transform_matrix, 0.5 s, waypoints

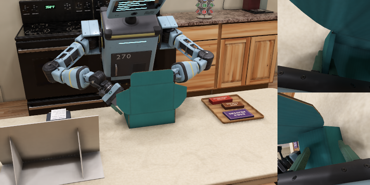R 574 -118 838, 43 63 -65, 1 -72 -69, 78. L 588 126 763, 42 1 -91, 1 -100 0, 10. Base. Camera 2013 -328 1559, -90 17 -40, 20 98 -3
right matrix: 0.904 0.007 0.427 0.574 -0.292 -0.720 0.630 -0.118 0.312 -0.694 -0.649 0.838; gripper: 0.078
left matrix: 0.909 0.008 0.417 0.588 0.005 -1.000 0.008 0.126 0.417 -0.005 -0.909 0.763; gripper: 0.010
base: 0.000 0.000 0.000

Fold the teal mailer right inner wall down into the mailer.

right matrix: 0.904 -0.002 0.427 0.584 -0.157 -0.932 0.328 -0.098 0.397 -0.363 -0.843 0.807
left matrix: 0.904 0.001 0.429 0.588 0.000 -1.000 0.002 0.124 0.429 -0.002 -0.904 0.754; gripper: 0.009
